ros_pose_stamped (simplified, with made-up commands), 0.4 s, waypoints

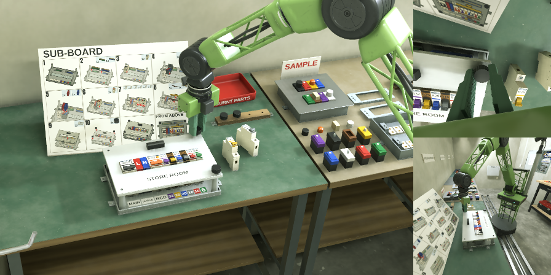R 914 6 84, 0 0 -100, -26 -97 0, 22. Base. Camera 176 1213 1165, 40 -68 -61, -84 -54 5
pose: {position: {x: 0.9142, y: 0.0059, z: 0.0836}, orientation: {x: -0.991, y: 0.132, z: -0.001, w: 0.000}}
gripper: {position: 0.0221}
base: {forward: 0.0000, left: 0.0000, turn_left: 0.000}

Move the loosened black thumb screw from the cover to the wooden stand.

pose: {position: {x: 0.9118, y: -0.0054, z: 0.1170}, orientation: {x: -0.978, y: 0.210, z: 0.000, w: 0.000}}
gripper: {position: 0.0099}
